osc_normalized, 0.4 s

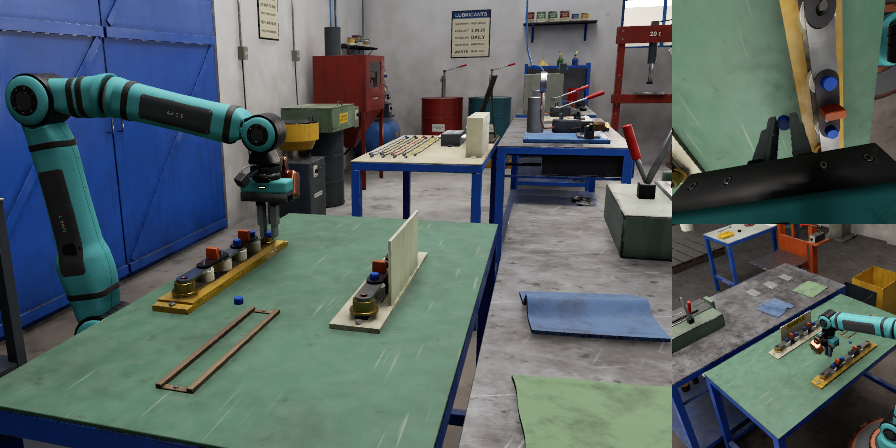R 483 84 82, 0 1 -100, -100 -9 0, 17. Base. Camera 1164 -1110 429, -38 89 -24, 92 39 -2

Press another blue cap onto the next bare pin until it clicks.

[-0.210, -0.446, 0.109, 0.000, 0.000, 0.000, 0.84, 0.000, 0.000, 0.000]
